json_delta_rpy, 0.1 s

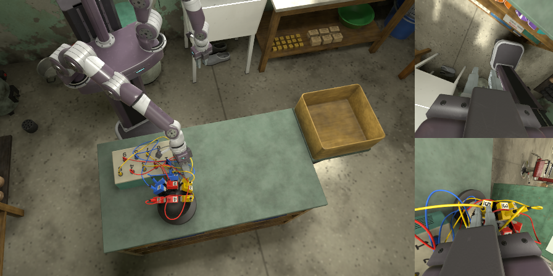R 660 20 204, 64 -12 -76, 76 -7 65, 11. L 210 372 250, 0 -1 -100, -1 -100 1, 26. Base. Camera 1028 -111 1446, -34 22 -91, 53 85 1

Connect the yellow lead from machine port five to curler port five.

{"right": {"position": {"x": -0.2, "y": 4.5, "z": 2.5}, "rotation": {"roll": 0.3, "pitch": 0.0, "yaw": 0.3}, "grip": 0.00}, "left": {"position": {"x": 0.7, "y": -0.5, "z": 0.0}}}
